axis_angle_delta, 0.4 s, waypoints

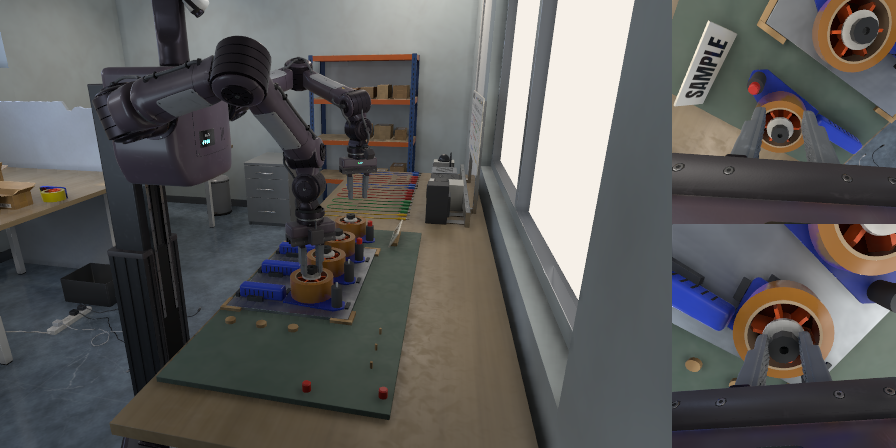R 403 -63 95, 0 -1 -100, 78 62 0, 29. L 441 338 177, 0 -1 -100, -88 -48 1, 36. Base. Camera 698 -1017 551, -22 92 -32, 97 23 -1

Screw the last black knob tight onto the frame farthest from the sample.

right position: 0.0 0.0 -0.1; rotation: 0.01 -0.01 -1.00 51.1; gripper: 2.0
left position: 0.0 0.0 0.0
base: 0.0 0.0 0.0
